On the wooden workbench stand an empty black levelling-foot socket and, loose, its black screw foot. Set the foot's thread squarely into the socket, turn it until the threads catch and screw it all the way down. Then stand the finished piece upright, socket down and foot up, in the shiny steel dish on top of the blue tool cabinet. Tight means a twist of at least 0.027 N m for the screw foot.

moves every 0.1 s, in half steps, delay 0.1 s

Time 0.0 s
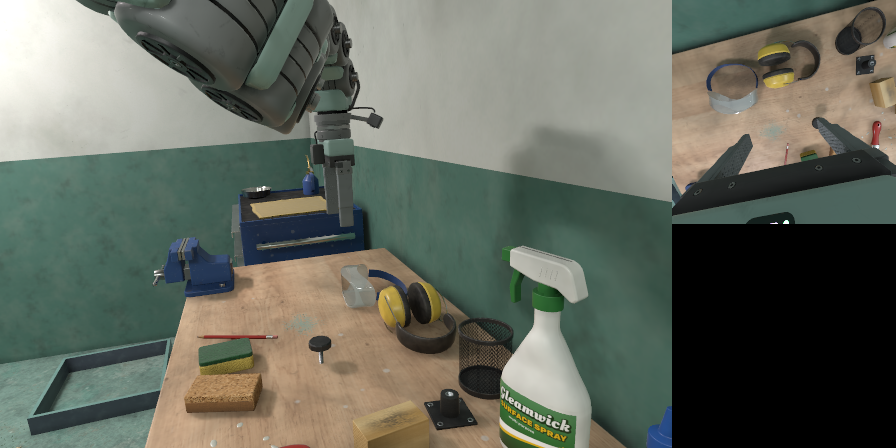C514 R499548458500600500521500402110e485481406

hold
B496498496
B484492486
B470486474
B459481464
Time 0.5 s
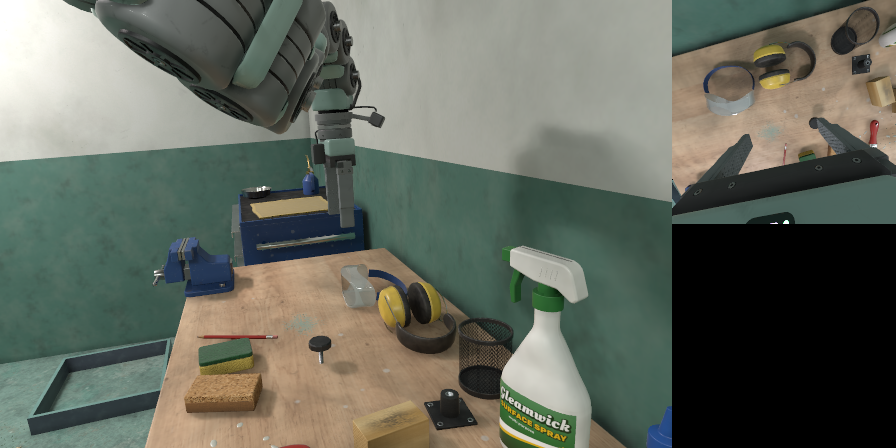C514 R500548453500600500519500402110e484481403

B453478460
B454478461
B462482467
B475489478
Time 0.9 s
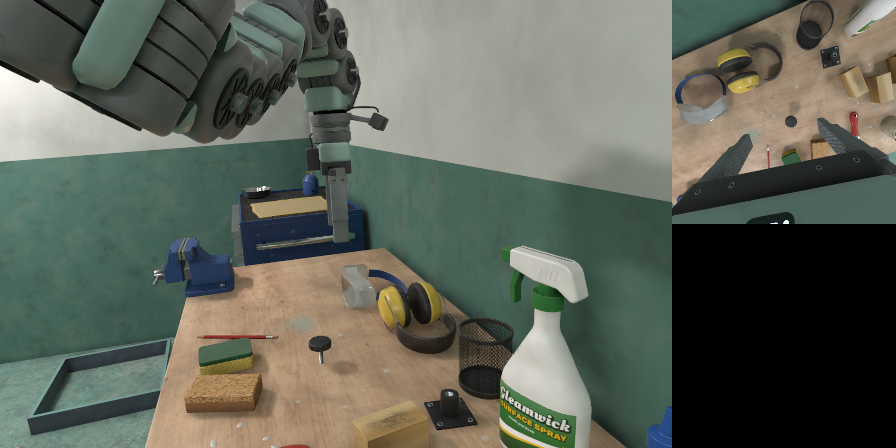C514 R498548430500600500507500400110e478481384

B490496491
hold
hold
hold
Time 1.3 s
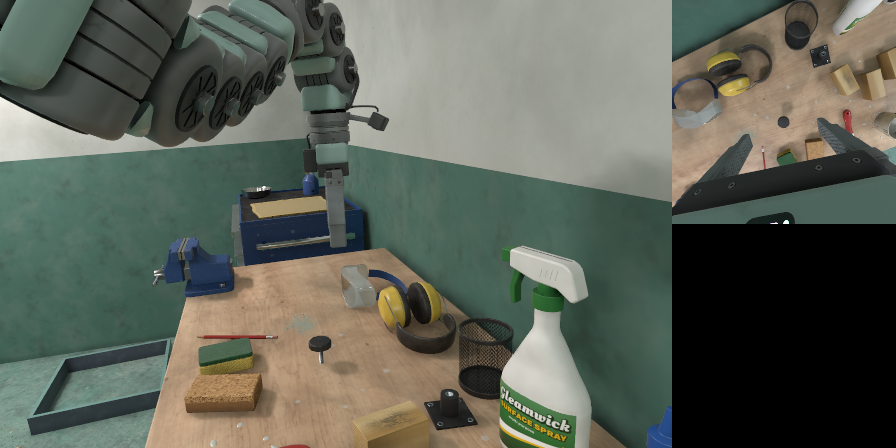C514 R498548426500600500504500400110e475481377

hold
hold
R513510487501502493460e477514497
R526520470500504487460e455528493
R537536450500504487460e438550495
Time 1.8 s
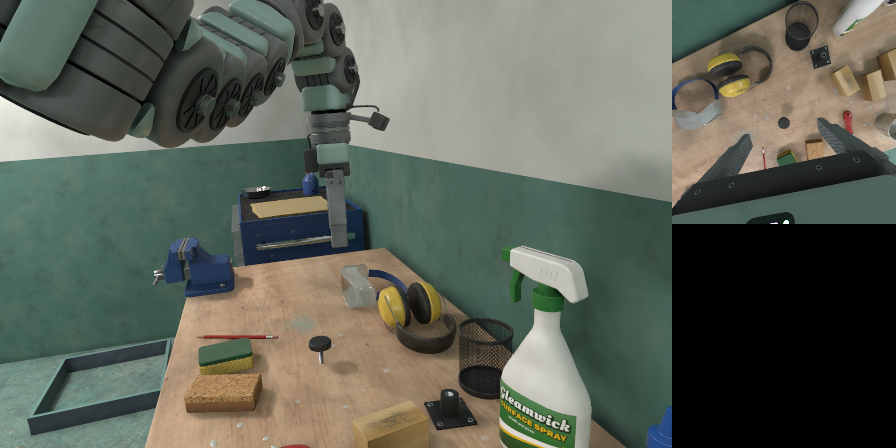C514 R499548425502600500504500400110e473482377

R552542437500504484500e439564500
R557550425498504483460e448566492
R558550426498504483460
R558550429498504483462
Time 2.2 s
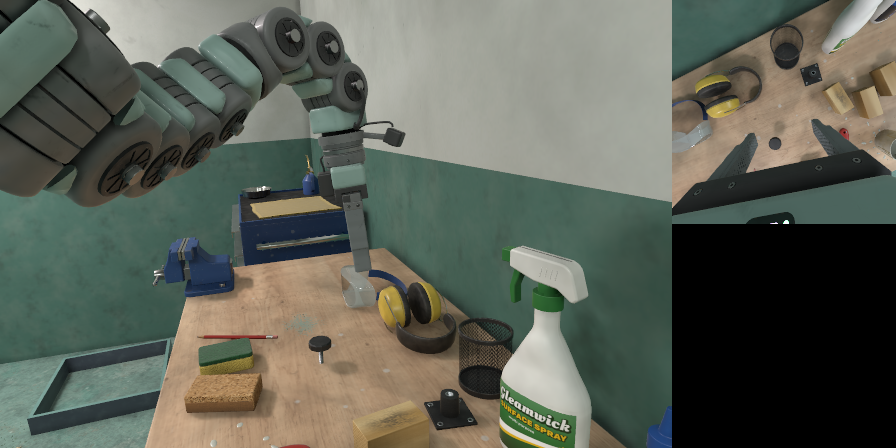C514 R510558411512599501501500400083e461496374

R557554430499504482500
R556556435499504482500
R555562439498504483500
R554568451498504483500
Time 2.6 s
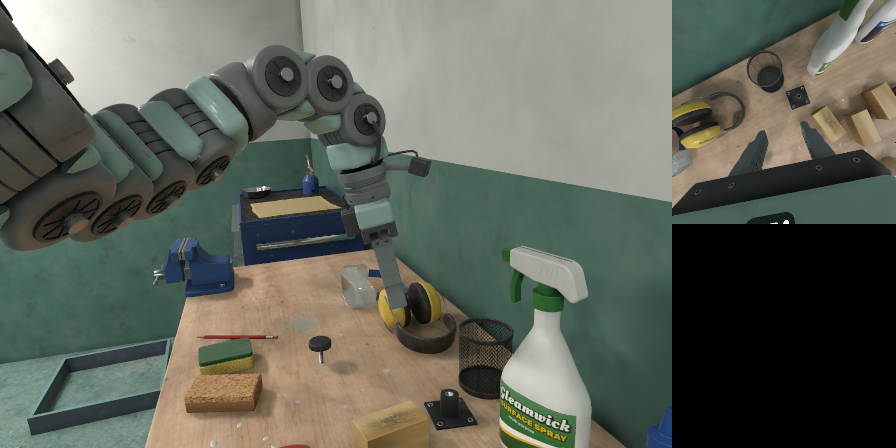C514 R520568399522598500499500400052e458504370

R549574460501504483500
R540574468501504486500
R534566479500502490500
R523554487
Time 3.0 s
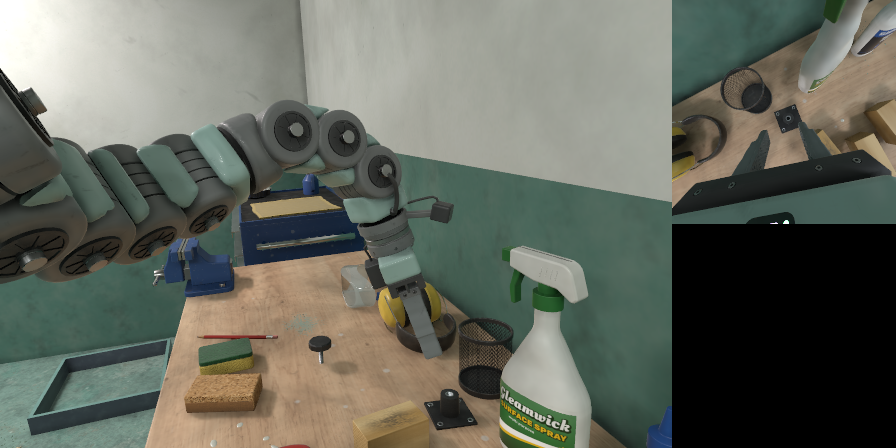C514 R530582390532595498496499400050e459516363

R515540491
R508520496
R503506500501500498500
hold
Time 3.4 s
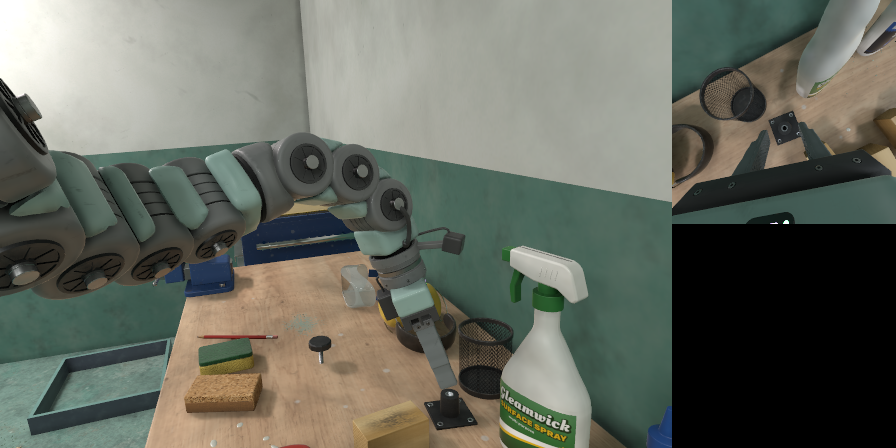C514 R534591388534594498495499400050e462521361

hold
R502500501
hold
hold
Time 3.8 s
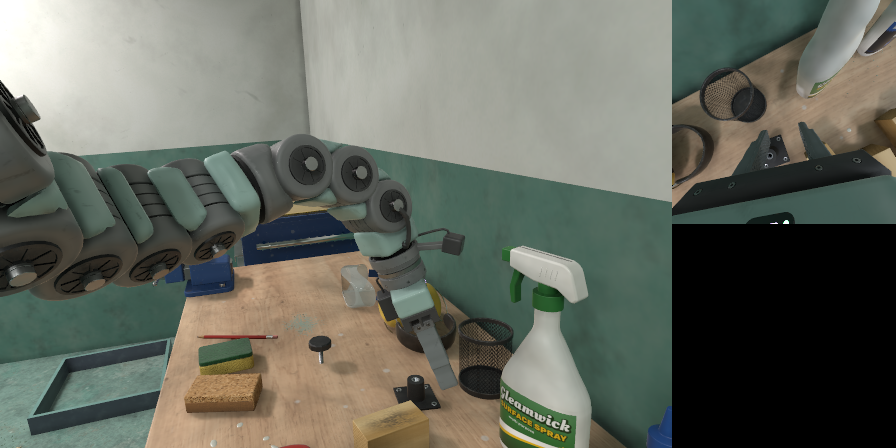C514 R534591388534594498495500400050e462521360

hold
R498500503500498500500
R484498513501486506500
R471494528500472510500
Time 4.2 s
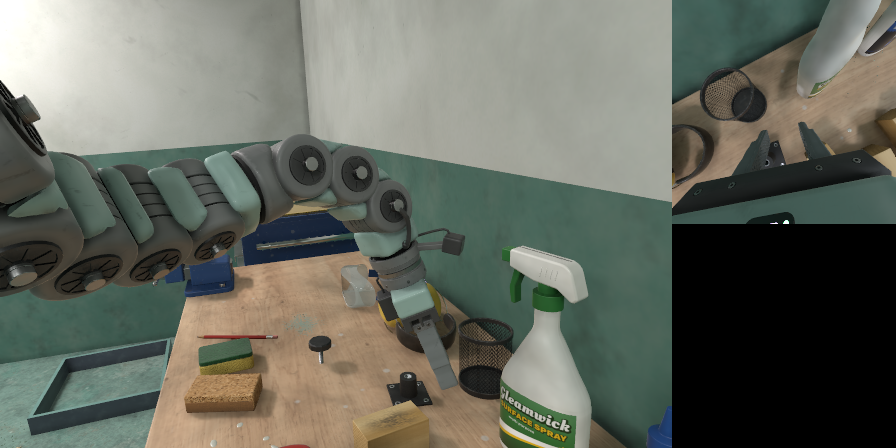C514 R534591388534594498496500400050e462521361

R454490543499464512500
R441486553499464512500
R433486556499464512500
R431488558497464513516
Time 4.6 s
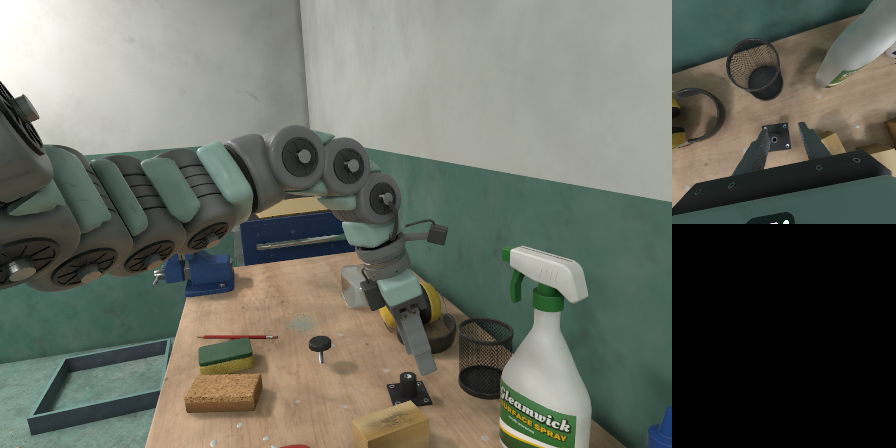C514 R525589396527596505519500402050e459518363

R433492559496464512500
R433494559496464512500
R430500560496464512500
R433500559496464512500
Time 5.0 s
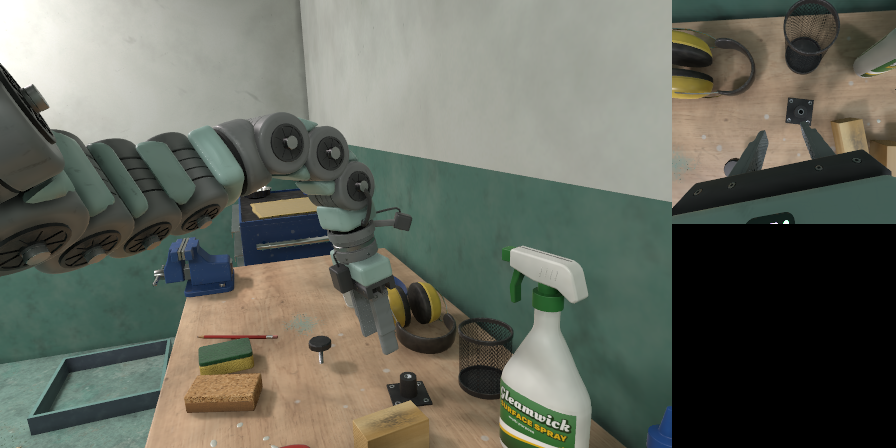C514 R511587408517598508544499410060e456514367

R434504558494464511500
R434508555494464511500
R438510550493464509500e530484526
R450508544493464509500e544478525
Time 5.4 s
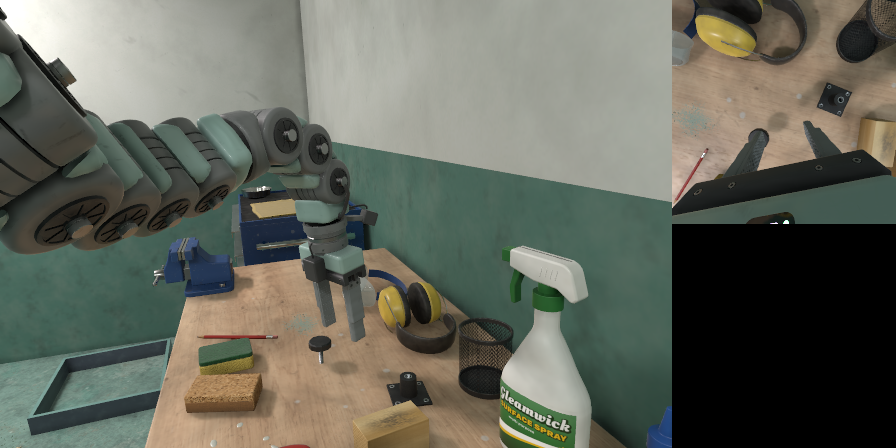C514 R496588421508599507566500425066e459510371

R461506533493464509500e552472521
R472504519493468509500e555470523
R484504510495480506500
R493506505
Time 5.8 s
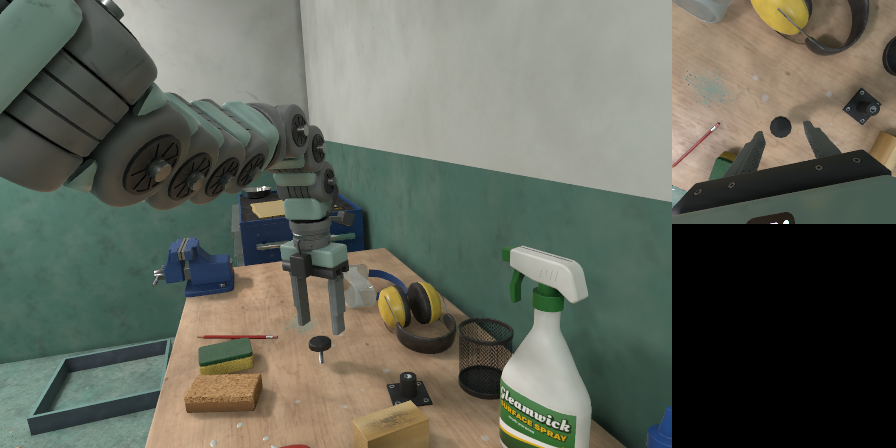C514 R488590428501600501583499443066e468505376

hold
hold
hold
R501522498
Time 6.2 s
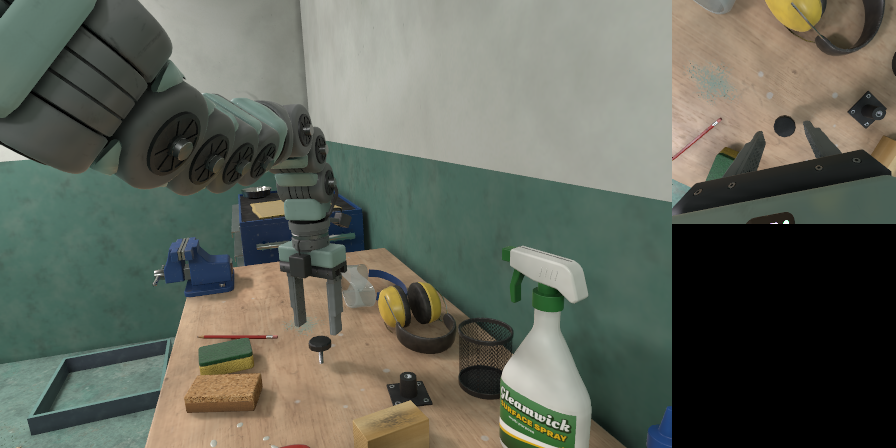C514 R487591428500600500584500446066e470504377

R503542500
R500546500
R499536502
R500526503
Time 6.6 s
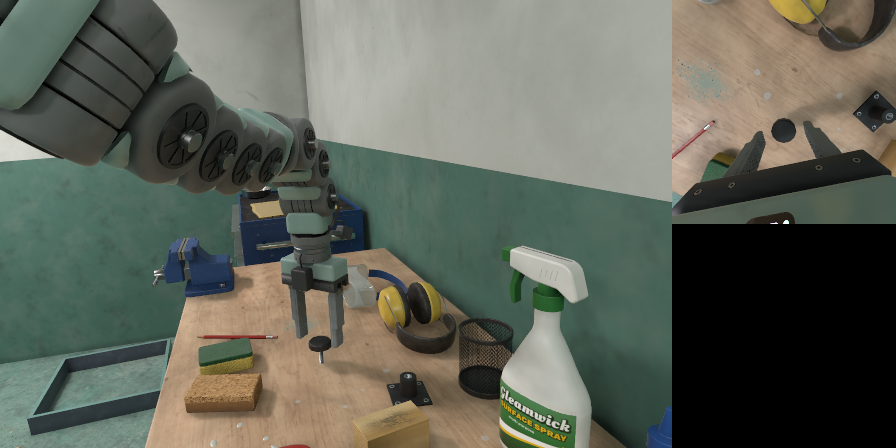C514 R487597428500600500584500446066e472506378

R503520500
R502512501
hold
hold
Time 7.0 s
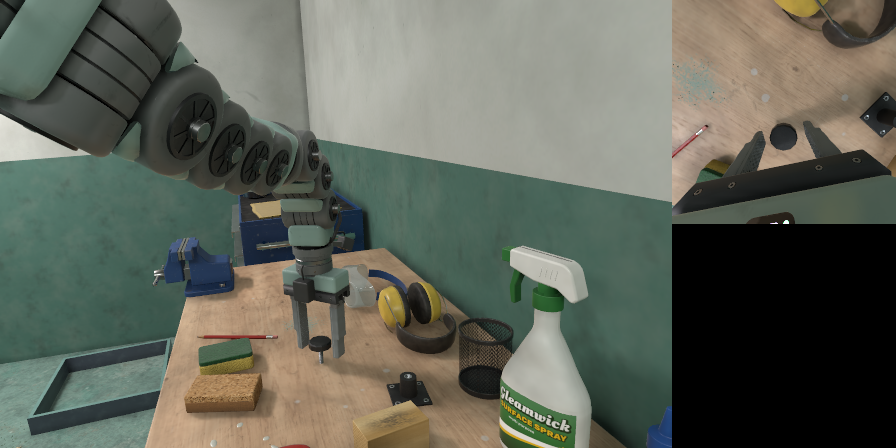C514 R487602428500600500584500446066e473508379

R501500498500500500467
hold
R500500500
hold
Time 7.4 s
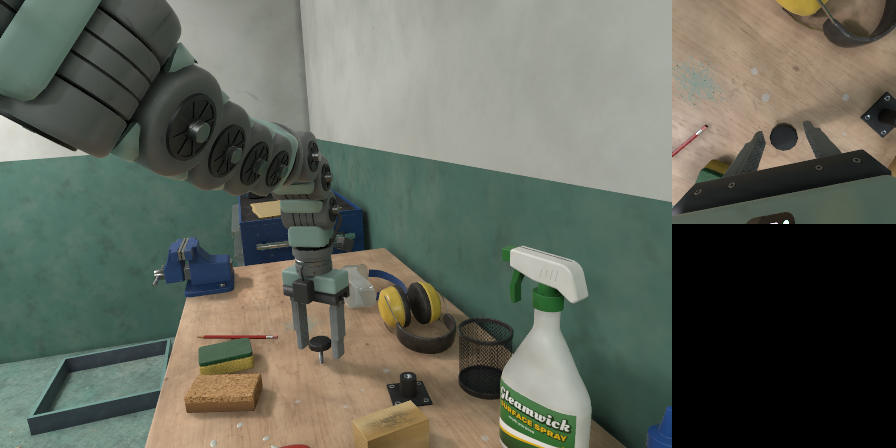C514 R487602428500600500584500446062e473508379

hold
hold
hold
hold
hold
R500500500500500500490
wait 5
R508482493500482500500
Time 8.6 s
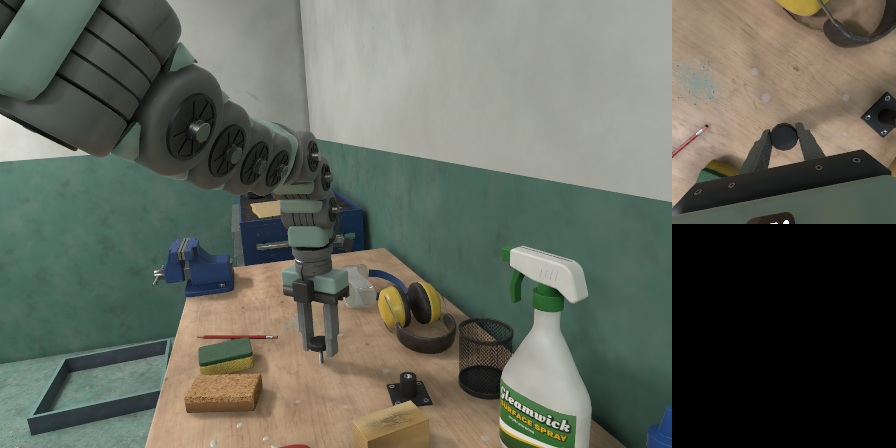C514 R487602428500600500584500446040e473508379

R517464485500466500500
R533448475500460500500
R548444464499462502500
R565458449499462502500
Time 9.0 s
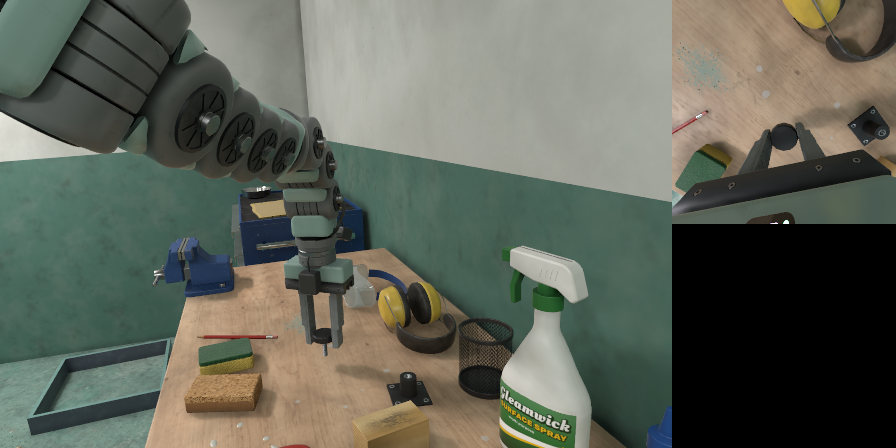C514 R490595426501600501593500463040e477502375

R573478443499460502500
R577492438499460502500
R575498440499460502500
R570500443500460500500e566462468
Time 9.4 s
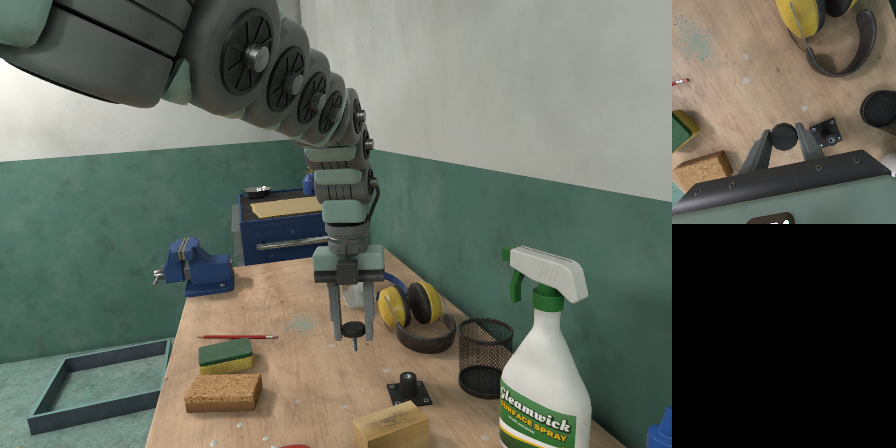C514 R504590415500600500600500491040e491492366

R561500451500460500500e560452481
R555500456498460499500
R543502465499462502500e538458504
R526508477500462500500e524462519
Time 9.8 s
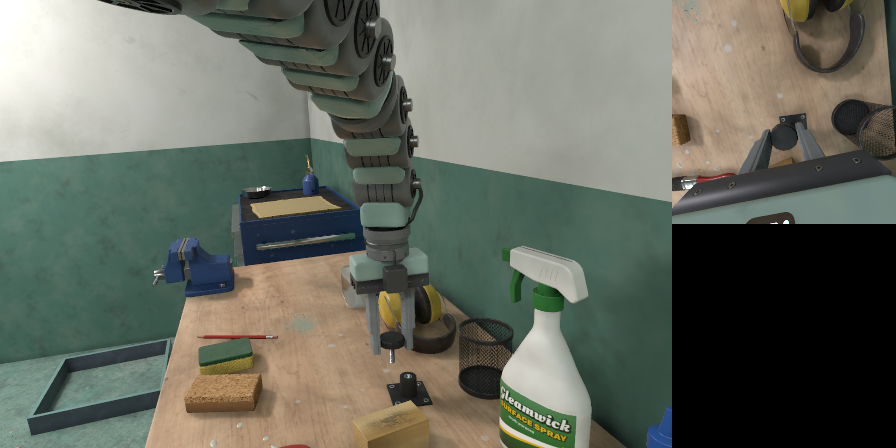C514 R518590404500600500598500520040e503484361

R524502489500464497500e513474513
R506508492500476500500e505498507
R500508497e501504498
Re500504497
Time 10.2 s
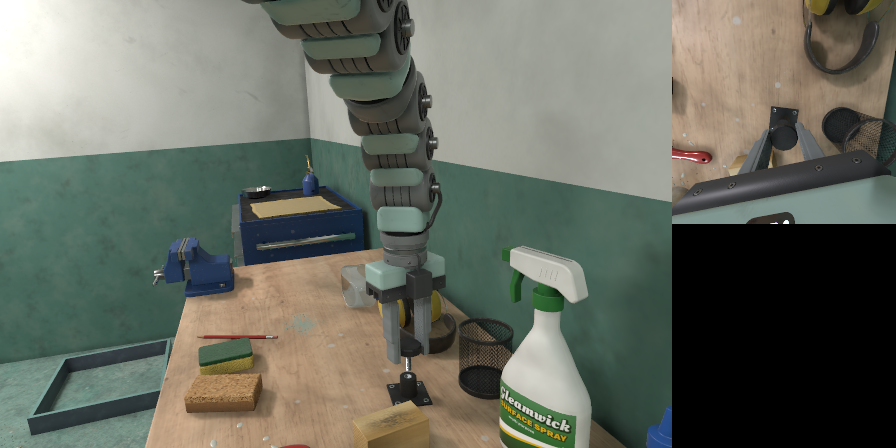C514 R523591400500600500590500543040e507479363

hold
R497502500
hold
hold
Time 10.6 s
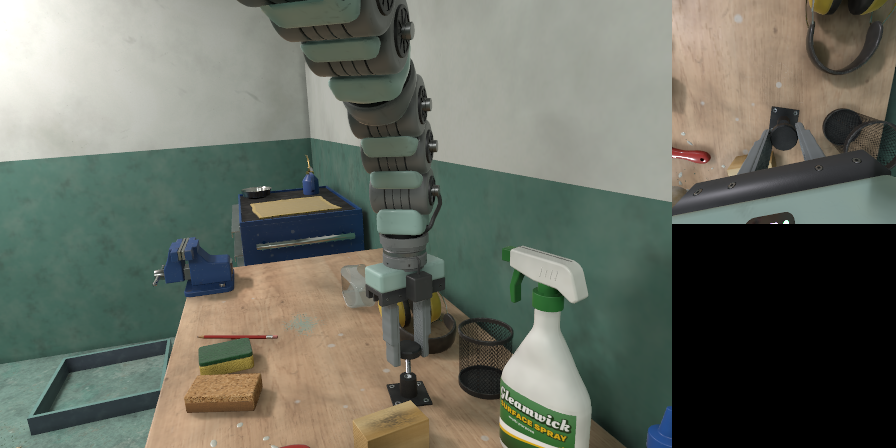C514 R522592400500600500590500543040e507480363

R500502500
R499506502
R497506500
R497506500
